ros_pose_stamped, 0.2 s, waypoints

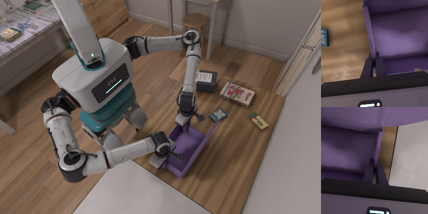R 490 -86 807, 1 0 -100, 0 -100 0, 8. L 459 139 807, 0 0 -100, 0 -100 0, 8. Base. Camera 740 -296 1728, -43 41 -81, 78 62 -10
right_pose: {position: {x: 0.4898, y: -0.0862, z: 0.8073}, orientation: {x: 1.000, y: 0.000, z: 0.005, w: 0.000}}
right_gripper: {position: 0.0084}
left_pose: {position: {x: 0.4593, y: 0.1389, z: 0.8068}, orientation: {x: -1.000, y: 0.000, z: -0.002, w: 0.002}}
left_gripper: {position: 0.0083}
base: {forward: 0.0000, left: 0.0000, turn_left: 0.000}

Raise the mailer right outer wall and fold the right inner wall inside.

right_pose: {position: {x: 0.4898, y: -0.0862, z: 0.8053}, orientation: {x: 1.000, y: 0.000, z: -0.001, w: -0.002}}
right_gripper: {position: 0.0225}
left_pose: {position: {x: 0.4595, y: 0.1388, z: 0.8058}, orientation: {x: -1.000, y: 0.000, z: 0.004, w: 0.004}}
left_gripper: {position: 0.0224}
base: {forward: -0.0001, left: 0.0001, turn_left: 0.000}
